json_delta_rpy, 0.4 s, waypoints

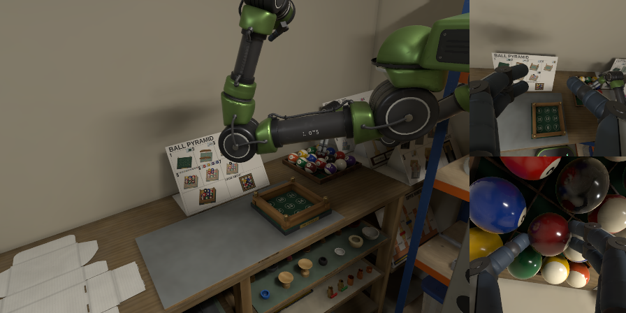R 750 -220 59, -2 26 -97, -65 73 21, 46, tips 0 -30 145, 12 32 147, -12 33 147. L 467 324 670, 83 -16 -53, -12 -99 11, 47, tips 0 33 145, 12 -32 147, -12 -32 146. Base. Camera -300 839 741, 80 -41 -43, -49 -87 -8

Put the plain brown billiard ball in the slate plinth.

{"right": {"position": {"x": -19.2, "y": 23.2, "z": 78.8}, "rotation": {"roll": -0.2, "pitch": 0.7, "yaw": 3.1}, "grip": 0.25, "thumb": {"thumb_x": 0.0, "thumb_y": 24.8, "thumb_z": -8.6}, "index": {"index_x": 0.0, "index_y": -23.0, "index_z": -6.0}, "middle": {"middle_x": 0.0, "middle_y": -24.0, "middle_z": -6.5}}, "left": {"position": {"x": -0.6, "y": 0.1, "z": 0.2}, "thumb": {"thumb_x": 0.0, "thumb_y": -0.3, "thumb_z": -0.1}, "index": {"index_x": 0.0, "index_y": -0.1, "index_z": -0.1}, "middle": {"middle_x": 0.0, "middle_y": -1.0, "middle_z": -0.1}}, "base": {"forward": 0.0, "left": -0.1, "turn_left": 0.0}}
